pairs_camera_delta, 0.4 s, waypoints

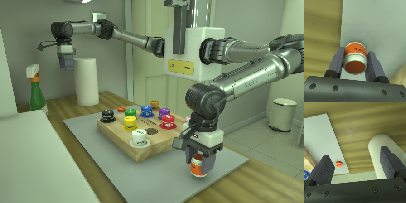R -423 -170 985, -1 96 29, -59 -24 77, 94. L 127 162 535, -1 96 29, -59 -24 77, 42. Base. Camera 366, 1 -96 -29

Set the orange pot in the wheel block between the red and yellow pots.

R: position x=+0 y=+0 z=+0 | L: position x=-87 y=-82 z=+108 rotation rx=+0.0 ry=+0.0 rz=-0.1 grip=-6
